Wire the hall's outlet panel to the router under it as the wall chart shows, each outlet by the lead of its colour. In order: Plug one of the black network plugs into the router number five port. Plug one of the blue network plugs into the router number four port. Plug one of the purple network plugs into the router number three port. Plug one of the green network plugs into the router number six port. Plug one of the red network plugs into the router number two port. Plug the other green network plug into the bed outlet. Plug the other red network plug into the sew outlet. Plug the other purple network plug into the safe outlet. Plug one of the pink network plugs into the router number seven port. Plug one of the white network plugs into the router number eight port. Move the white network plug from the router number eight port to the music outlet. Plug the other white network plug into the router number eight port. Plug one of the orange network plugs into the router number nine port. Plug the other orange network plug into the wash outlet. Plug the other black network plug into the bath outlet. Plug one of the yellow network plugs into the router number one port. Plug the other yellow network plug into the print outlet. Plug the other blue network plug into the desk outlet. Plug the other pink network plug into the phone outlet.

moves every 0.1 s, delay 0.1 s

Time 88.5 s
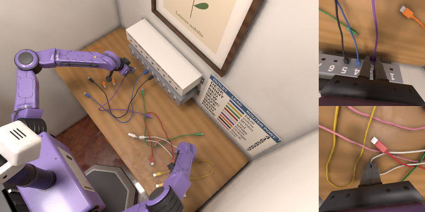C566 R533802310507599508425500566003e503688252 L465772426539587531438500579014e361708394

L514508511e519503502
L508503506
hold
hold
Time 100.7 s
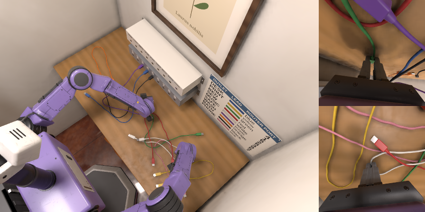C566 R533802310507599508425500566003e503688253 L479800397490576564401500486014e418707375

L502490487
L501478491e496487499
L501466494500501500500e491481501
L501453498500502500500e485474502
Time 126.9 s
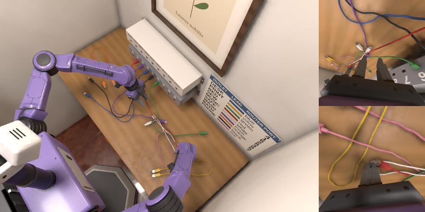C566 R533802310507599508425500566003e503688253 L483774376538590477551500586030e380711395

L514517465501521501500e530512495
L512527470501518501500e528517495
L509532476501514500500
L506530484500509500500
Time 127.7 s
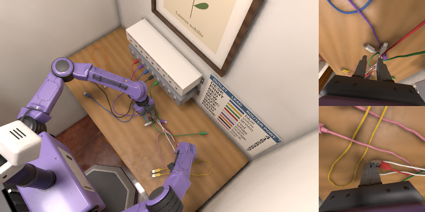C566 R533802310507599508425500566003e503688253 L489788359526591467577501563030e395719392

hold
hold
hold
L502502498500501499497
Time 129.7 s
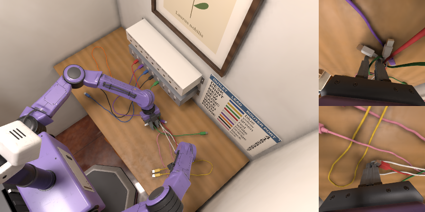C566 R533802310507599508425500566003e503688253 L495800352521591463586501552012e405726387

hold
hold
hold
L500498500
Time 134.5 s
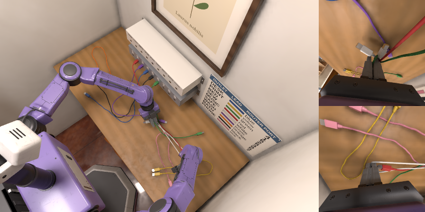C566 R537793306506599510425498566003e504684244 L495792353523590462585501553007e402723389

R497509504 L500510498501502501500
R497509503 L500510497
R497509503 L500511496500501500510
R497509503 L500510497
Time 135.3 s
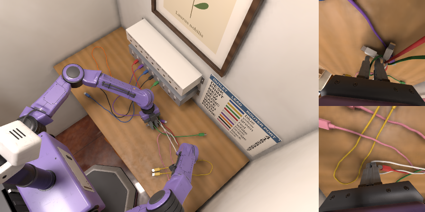C566 R535800308507599508425500566003e504687250 L495798352521591463586501552017e404725388

R500501500 L501496499502500501503
L502491498504500502500e503494498
L502486498507499504500
L503483497510498506500
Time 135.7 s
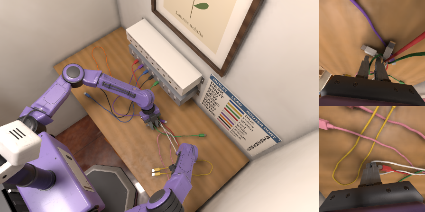C566 R535800309507599508425500566003e504687250 L495797352521591465586500552020e405724387

L504483497512496508500
L503487497511496507500
L502491498509497506503
L501495499
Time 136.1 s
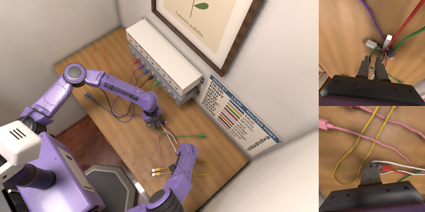C566 R535800308507599508425500566003e504687250 L496792351514596478583500555020e410717383

hold
hold
hold
hold
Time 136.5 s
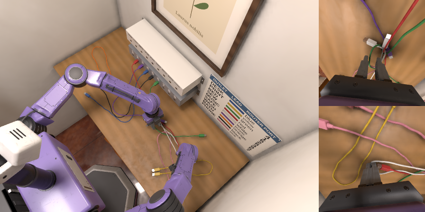C566 R535800309507599508425500566003e504687250 L496791351512598482583500556023e412714382

hold
L501502497502498501500
L503504494503497503497
L505508490505495504500
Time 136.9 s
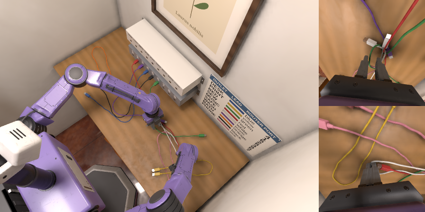C566 R535800309507599508425500566003e504687250 L496791350512598483583500556023e412714381

L506511488507494505500
L505515489506494504500
L504516493505496503500
L502514497503498502500
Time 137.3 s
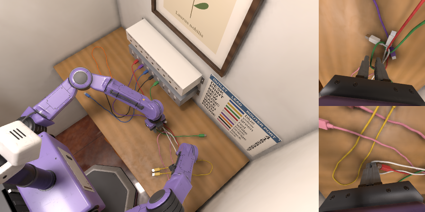C566 R535800308507599508425500566003e504687250 L498794347507599490579501562020e418713376

L500510499e505507497
L500505500
hold
hold
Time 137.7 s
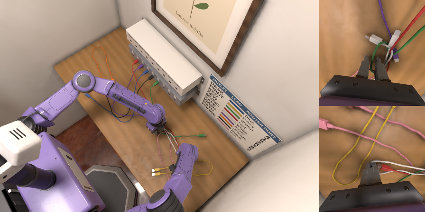C566 R535800309507599508425500566003e504687250 L499799346505600493578500563020e421715374

hold
L500500500500500500480
hold
hold
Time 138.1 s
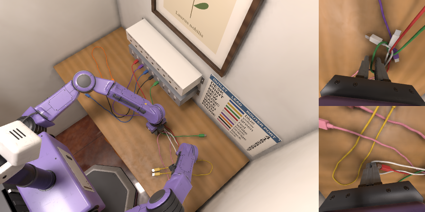C566 R535800309507599508425500566003e504687250 L499799346506600493578500563018e421716374

hold
hold
hold
hold
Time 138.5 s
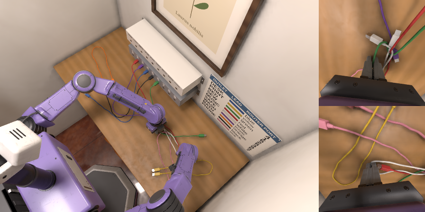C566 R535800309507599508425500566003e504687250 L499799346505600493578500563008e421716374

hold
hold
L498498500500501500500
L496496500500503500500
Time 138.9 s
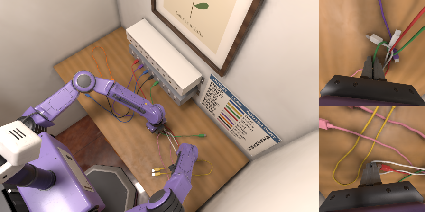C566 R535800309507599508425500566003e504687250 L499799346505600493578500563008e421716374

L494491501500507500500
L491488502500510500500
L488488503500513500500
L485490504500514501500
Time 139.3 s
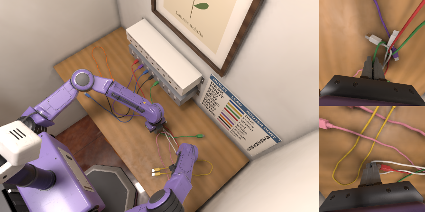C566 R535800309507599508425500566003e504687250 L497796346505600492582500558008e419714376

L483494505500516501500
L482496506500517501500
L481498507500517500500e484504513
L481499507500517500500
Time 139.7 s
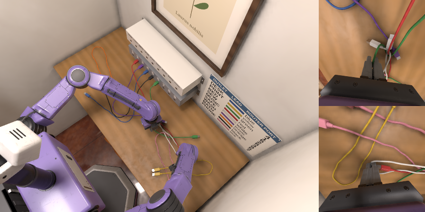C566 R535800309507599508425500566003e504687250 L491794348503600492591500541008e415713379

L482501508500517500500
L484502509500518501500
L486503510500518501500
L486503511500518501500
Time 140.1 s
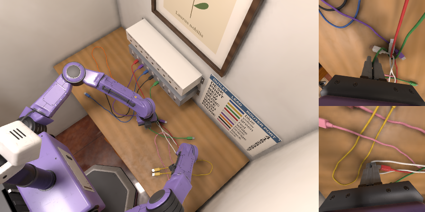C566 R535800309507599508425500566003e504687250 L485794351502600491598500521008e409714384

L487504511500518500500
L488505511500517500500
L489507508500513500500
L491509506500509500500e493509505
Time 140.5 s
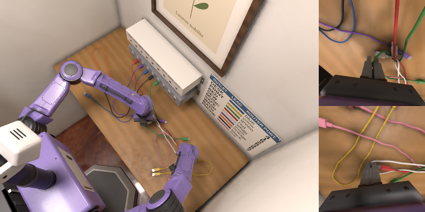C566 R535800309507599508425500566003e504687250 L480795355499600491600500499008e405716386

L493511503500506500500e495511504
L495512502500504500500
L496510501
L498507501500501500500
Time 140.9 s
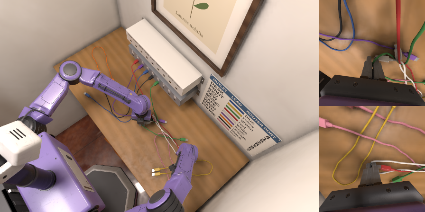C566 R535800309507599508425500566003e504687250 L478799357499600491599500489008e403719388

L498508501
L498508501
hold
hold
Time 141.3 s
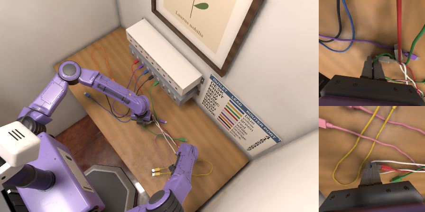C566 R535800308507599508425500566003e504687250 L478799357500600491599499488008e403719388

hold
hold
hold
hold
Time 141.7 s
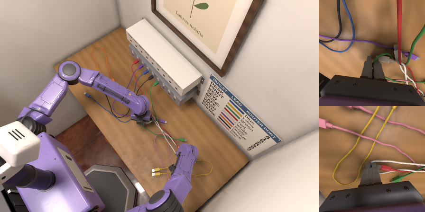C566 R535800308507599508425500566003e504687250 L478799357500600491599499488008e402719388

hold
hold
hold
R501500500500498500500
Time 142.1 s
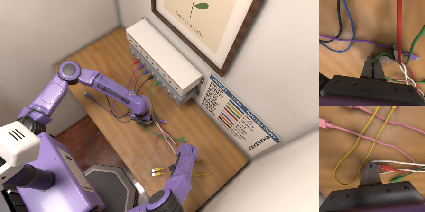C566 R535800308507599508425500566003e504687250 L478799357500600491599499488008e402719388

R502499500500496500500
R502497499500492500500 L498508502
R503496498500488500500 L498508503
R504496497500486500500 L498508504
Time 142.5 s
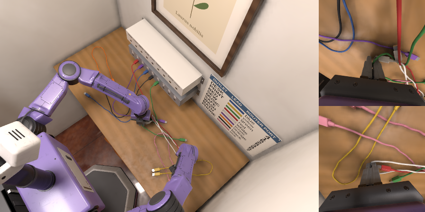C566 R535800308507599509422500562003e504687249 L478799357500600491599499488008e402719388

R504496497500485500500 L498508505
R504496497499484500500 L497508506
R504495496499484500500 L497508505500500502506
R504495496499484500500 L497508503
